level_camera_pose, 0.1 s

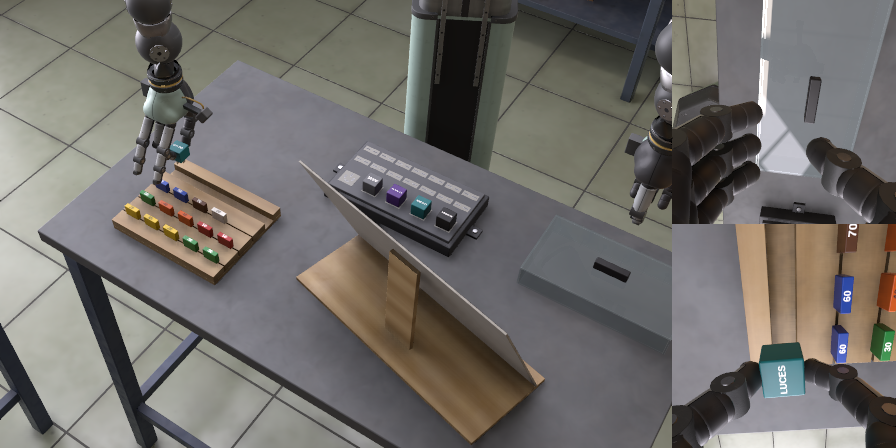R -303 1120 1164, -1 100 -4, -52 -4 -85, 23, tips 0 -22 145, 23 87 141, 0 18 146, -23 87 141. L 478 1019 919, 4 100 6, -54 7 -84, 29, tips 0 24 145, 23 -23 147, 0 -23 147, -23 -23 147. Base. Camera 2075, -1 76 66, 100 1 0
R424780541499600496448496415023t500500500i500500500m500500500r500500500 L619755480504600506446507416029t500500500i500500500m500500500r500500500 B500500500

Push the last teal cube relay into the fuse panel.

R428777541500600496461496408007t500512496i500497502m500485494r500495502 L620755480504600506446507416030
